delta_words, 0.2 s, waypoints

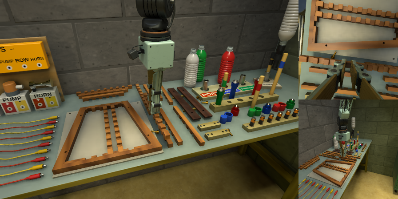R 12 347 551, -1 100 0, -27 0 96, 14. Base. Camera 429, -1 50 87, 100 2 0

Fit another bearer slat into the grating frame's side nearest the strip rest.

R left 52 near 7 tipnear 1 tipleft 2 close 14
